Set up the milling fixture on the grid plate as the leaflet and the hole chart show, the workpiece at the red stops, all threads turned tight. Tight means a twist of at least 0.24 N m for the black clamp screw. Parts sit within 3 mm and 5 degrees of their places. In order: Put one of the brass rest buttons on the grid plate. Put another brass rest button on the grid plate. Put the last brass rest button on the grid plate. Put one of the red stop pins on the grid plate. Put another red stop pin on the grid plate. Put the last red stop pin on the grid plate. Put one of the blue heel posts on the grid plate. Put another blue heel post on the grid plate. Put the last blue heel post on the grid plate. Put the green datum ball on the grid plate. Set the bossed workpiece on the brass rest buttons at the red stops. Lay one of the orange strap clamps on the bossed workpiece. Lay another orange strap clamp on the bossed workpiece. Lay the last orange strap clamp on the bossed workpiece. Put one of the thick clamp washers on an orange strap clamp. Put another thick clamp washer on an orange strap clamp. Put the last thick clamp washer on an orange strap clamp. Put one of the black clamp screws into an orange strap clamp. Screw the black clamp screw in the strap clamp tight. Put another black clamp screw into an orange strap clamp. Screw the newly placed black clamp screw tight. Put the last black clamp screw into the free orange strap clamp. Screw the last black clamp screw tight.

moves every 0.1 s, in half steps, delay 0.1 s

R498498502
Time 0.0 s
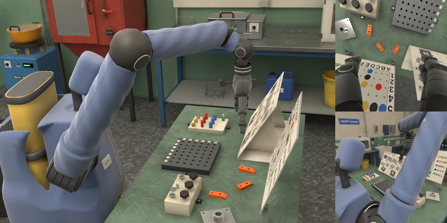C525 R551680598499600500514501599153t500408677i515590678m485590678e459588531

R498492502
R498478502e504484501
R497462505e504466501
R497450505e502458502
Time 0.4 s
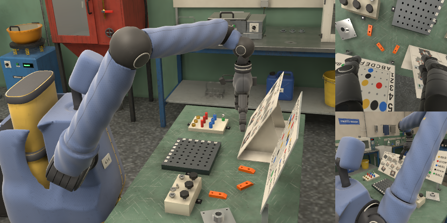C525 R551677598499600500514500599153t500408677i515590678m485590678e459587531

R498450502e503460504
R498454500e502460502
R498462502e506462497
R498474502e509472494
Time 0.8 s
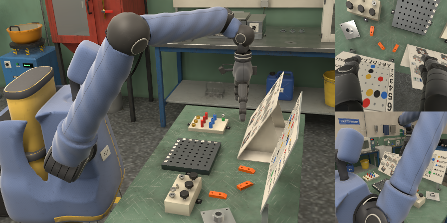C525 R551667598499600500514501599153t500408677i515590678m485590678e459577531

R498490502
hold
hold
hold
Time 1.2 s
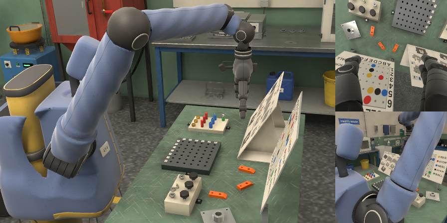C525 R551666598499600500514500599153t500408677i515590678m485590678e459573531

hold
B496503500
B487510500
B476518500
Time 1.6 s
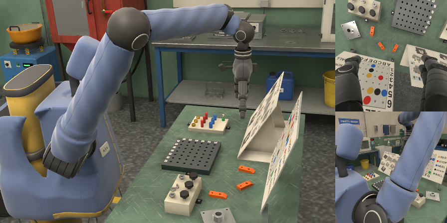C525 R551666599499600500514500599153t500408677i515590678m485590678e459573531

B470523500
B473521500
B483513500
B492507500
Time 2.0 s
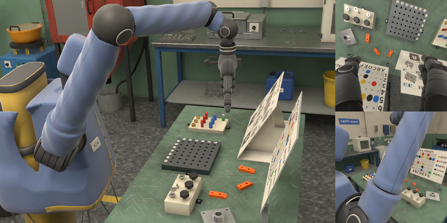C525 R539664611500600499514501599153t500408677i515590678m485590678e448573541

B492509500
B486518500
B479527500
B472535500
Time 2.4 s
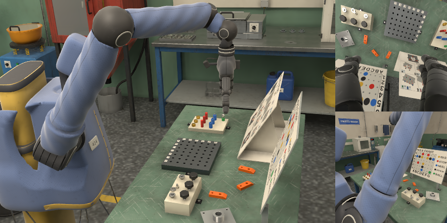C525 R537666615499600500514500599153t500408677i515590678m485590678e445573547

B467542500
B463547500
B461549500
B461550500
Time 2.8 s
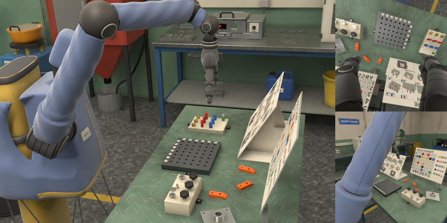C525 R524665637499600500514501599153t500408677i515590678m485590678e433573567

B462549500
B463546500
B467541500
B474534500
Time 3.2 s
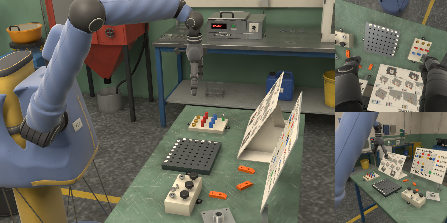C525 R509665662499600499514501599153t500408677i515590678m485590678e417573594

B480526500
B487516500
hold
hold
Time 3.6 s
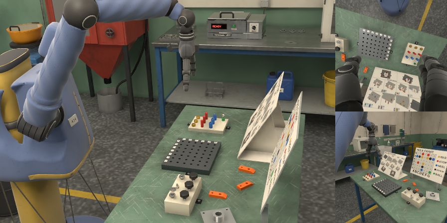C525 R505665670499600499514501599153t500408677i515590678m485590678e413573602

hold
hold
hold
hold
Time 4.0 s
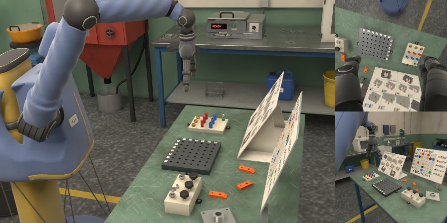C525 R505665670499600500514500599153t500408677i515590678m485590678e412573602

hold
hold
hold
R496492503
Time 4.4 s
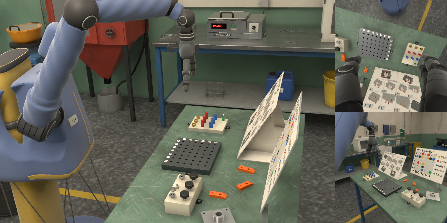C525 R505665670499600500514500599153t500408677i515590678m485590678e413573602

R497484505e504490501
R499476504e506480499
R498470502e506472499
R498462502e504466499
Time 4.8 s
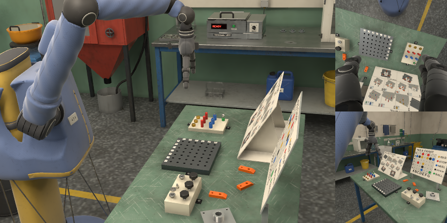C525 R505662670499600500514500599153t500408677i515590678m485590678e412570602

R496454503e502460502
R496446503e501458504
R498450502e503460504
R498452502e504460501
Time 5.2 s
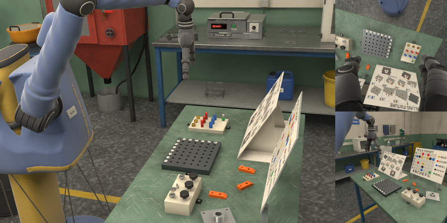C525 R505651670499600500514500599153t500408677i515590678m485590678e412559603

R498456502e506460499
R498456502e506460499
R496456503e504460501
R497456505e504460501
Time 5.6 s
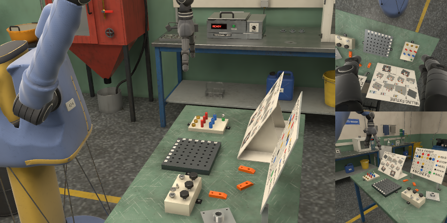C525 R505642670499600500514500599153t500408677i515590678m485590678e412552603

R499454504e504460501
R498456502e506462499
R498456502e504462499
R498458502e504462499
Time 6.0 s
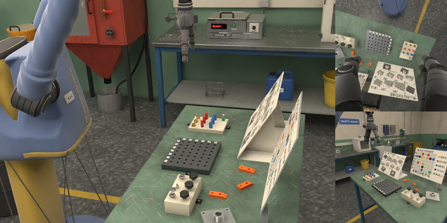C525 R505632670499600500514500599153t500408677i515590678m485590678e412541603

R496458503e504462499
R496456503e504462501
R497458505e504462501
R499460504e506462499
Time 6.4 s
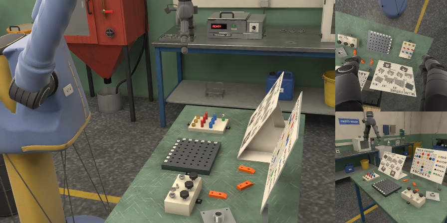C525 R505624670499600500514500599153t500408677i515590678m485590678e412534603

R498458502e506462499
R498456502e504462499
R496456503e504462499
R496456503e506462499
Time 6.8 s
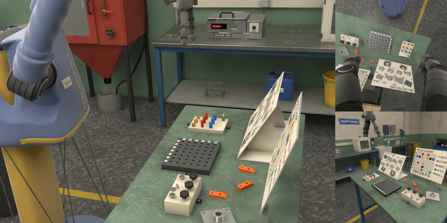C525 R505614670499600500514500599153t500408677i515590678m485590678e412523603

R497456505e504462501
R499458504e504462501
R499458504e504462501
R498456502e506462499
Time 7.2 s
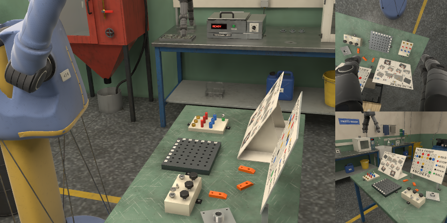C525 R505605670499600500514500599153t500408677i515590678m485590678e412514603

R496456503e506462499
R496460503e506462499
R496466503e508464497
R499472504e509470494
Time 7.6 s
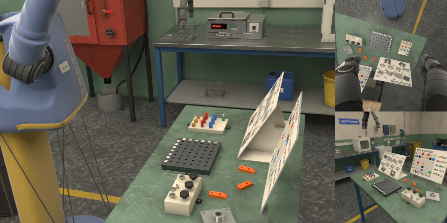C525 R505598670499600500514501599153t500408677i515590678m485590678e412507603

R499480504e508482497
Re506494499
hold
hold
